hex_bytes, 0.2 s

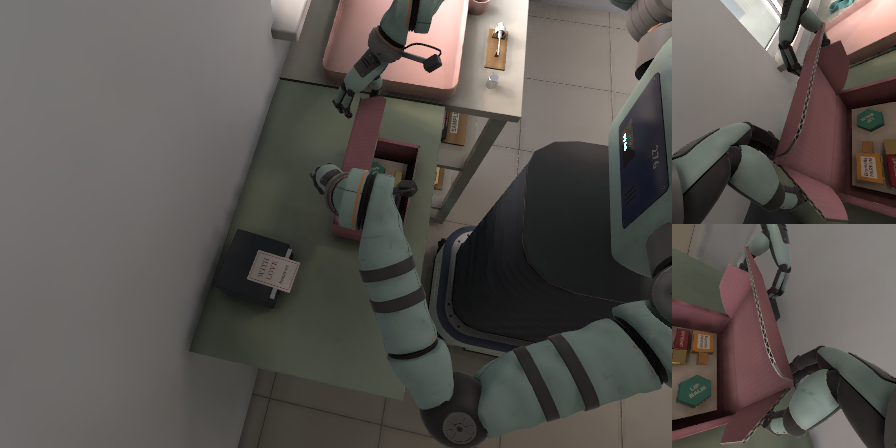R 35 649 492, 0 100 0, -88 0 -47, 37, tips 12 14 104, 18 64 106, 4 64 105. L -13 648 299, 0 100 0, 57 0 -82, 36, tips 12 -15 104, 18 -64 105, 3 -64 105. Base. Camera 819, -1 93 36, 100 2 0

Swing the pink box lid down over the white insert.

8AF8008017C47D98B48CA8008008008008008008008008008B07FF8078357D874C8C6800800800800800800800800800800800800
